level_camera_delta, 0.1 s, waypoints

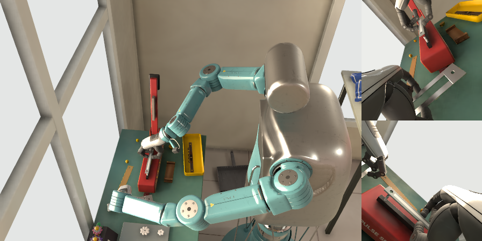R -126 1239 1032, -9 100 -2, -99 -9 9, 3, tips 18 33 106, 18 59 108, 7 44 68. L -199 1306 849, 7 100 4, 23 2 -97, 18, tips 17 -24 106, 17 -69 108, 6 -45 63. Base. Camera 2119, 0 70 71, 100 0 0

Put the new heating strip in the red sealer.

R500507500500500500499t500501499i501498499m500500500 L500499500500500500486t500494498i501509497m500500500 B500500500
